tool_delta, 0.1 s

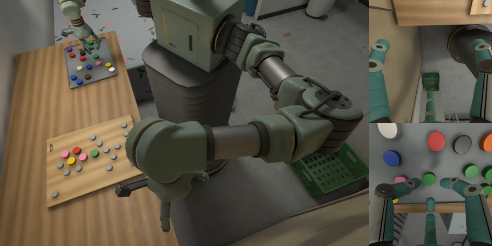R -552 728 957, 0 100 0, 17 0 98, 40, tips 0 -28 147, 24 14 147, -24 14 147. L -44 496 120, 0 100 0, -75 0 66, 142, tips 0 82 147, 71 -41 147, -71 -41 147. Base. Camera 1574, -3 85 53, 100 4 0

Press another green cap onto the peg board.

R499499505500500500501t500500500i500500500m500500500 L500500500500500500500 B500500500
